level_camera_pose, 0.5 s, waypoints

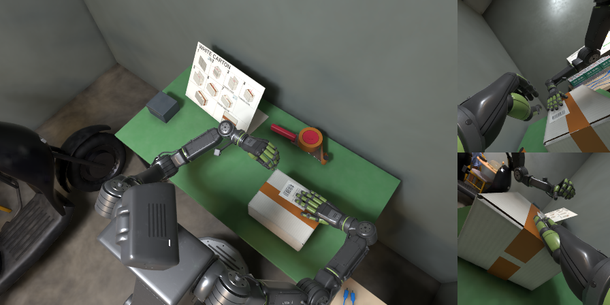R 253 1235 344, -33 90 28, -70 -44 57, 31, tips 55 104 74, 27 145 95, 5 155 100, -17 147 95, -40 123 85. L 84 1076 492, 62 60 -50, -46 80 38, 17, tips 15 -31 125, 21 -63 125, 4 -63 125, -13 -63 122, -27 -66 109. Base. Camera 1311, -6 89 46, 100 7 0
R563809336467590528430456557031t500500500i500500500m500500500r500500500l500500500 L521769373562560450454580538017t500500500i500500500m500500500r500500500l500500500 B500500500

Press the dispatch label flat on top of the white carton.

R560804338468591526430458558029i500498503m500499502r500498503l500500499 L521769373562560449454580537018i500500499
